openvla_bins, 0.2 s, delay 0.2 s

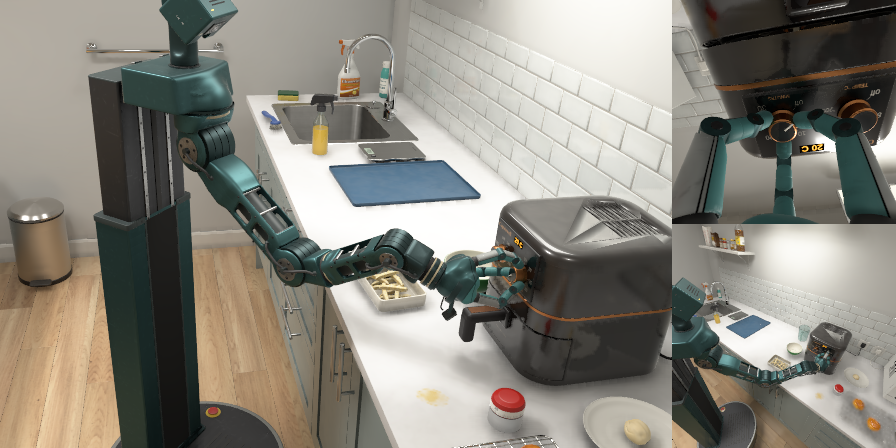R 350 98 1348, 97 -6 23, -16 -90 40, 27, tips 0 -23 151, 18 10 151, -19 11 151. Base. Camera 878, 5 -90 -44

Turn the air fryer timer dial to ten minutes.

128 128 128 181 125 140 20 128 129 126 127 128 126 130 127 127 128 128 128
